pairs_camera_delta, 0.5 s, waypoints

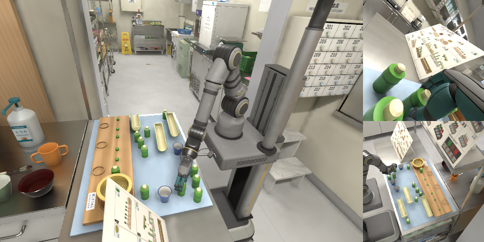R 1 252 726, -18 93 31, -40 23 -89, 30, tips 13 15 105, 18 59 106, 4 55 106. Base. Camera 651, 6 -84 -54

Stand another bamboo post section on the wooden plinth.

position x=-7 y=-17 z=-6 rotation rx=-0.1 ry=+0.5 rz=+0.2 grip=-18 thumb thumb_x=+1 thumb_y=+13 thumb_z=-2 index index_x=+0 index_y=-8 index_z=-2 middle middle_x=+0 middle_y=-1 middle_z=-2 | base forward=+0 left=+0 turn_left=+0.0
